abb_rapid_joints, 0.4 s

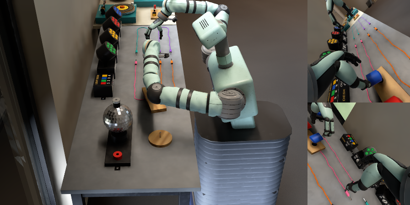R joints 97 134 -71 115 141 -72 11, 404 -460 217, 0 0 -100, 96 26 0, 56, tips 13 5 105, 20 74 105, 5 74 105. L joints 108 10 -57 80 101 -83 40, 435 -234 144, 0 0 -100, -24 97 0, 56, tips 13 -5 104, 20 -74 106, 6 -74 105. Torso joints 141. Base. Camera 433 1495 1149, -1 -82 -57, -100 2 -1
T_ROB_R: MoveAbsJ [97.3,133.6,-70.8,115.0,141.0,-72.5,10.8], vmax, fine, tool0;
T_ROB_R: g_MoveTo 56.3;
T_ROB_R: Set_thumb [12.5,4.8,104.6];
T_ROB_R: Set_index [20.3,73.8,105.4];
T_ROB_R: Set_middle [5.4,73.7,105.2];
T_ROB_L: MoveAbsJ [107.8,9.7,-57.2,80.1,100.8,-83.2,39.8], vmax, fine, tool0;
T_ROB_L: g_MoveTo 56.1;
T_ROB_L: Set_thumb [12.6,-5.2,104.5];
T_ROB_L: Set_index [20.4,-74.0,105.6];
T_ROB_L: Set_middle [5.5,-73.6,105.3];
Set_torso [140.6];
Set_base [0.0,0.0,0.0];

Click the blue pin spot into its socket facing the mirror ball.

T_ROB_R: g_MoveTo 56.9;
T_ROB_R: Set_thumb [11.7,4.4,104.4];
T_ROB_R: Set_index [20.5,73.7,105.5];
T_ROB_R: Set_middle [5.3,74.3,105.3];
T_ROB_L: MoveAbsJ [106.2,9.4,-58.1,80.7,99.0,-82.0,39.6], vmax, fine, tool0;
T_ROB_L: g_MoveTo 56.3;
T_ROB_L: Set_thumb [12.7,-5.3,104.5];
T_ROB_L: Set_index [20.4,-74.2,105.6];
T_ROB_L: Set_middle [5.5,-73.3,105.4];
Set_base [0.0,-0.1,0.0];
